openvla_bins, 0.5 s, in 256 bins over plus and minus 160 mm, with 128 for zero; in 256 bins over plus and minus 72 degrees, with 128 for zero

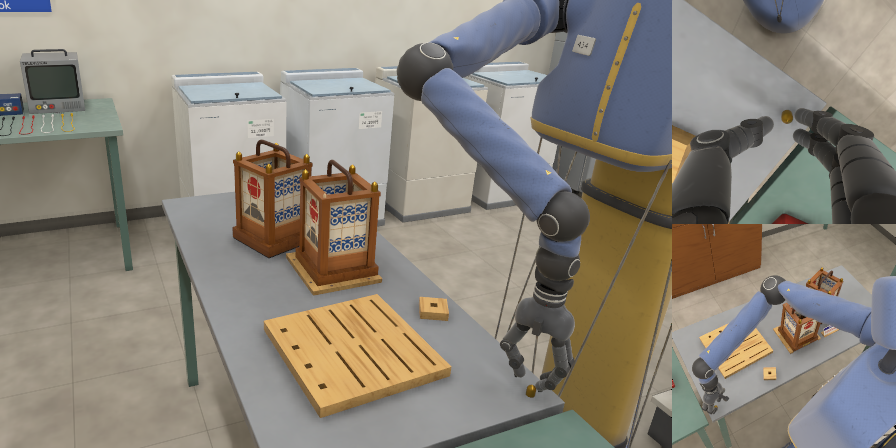R 404 307 1203, -4 91 41, 81 27 -53, 26, tips 0 -25 176, 15 23 178, -15 24 178. Base. Camera 1620, 4 -91 -42

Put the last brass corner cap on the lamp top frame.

127 146 136 128 128 128 45 128 128 128 128 128 128 128 128 128 128 128 128
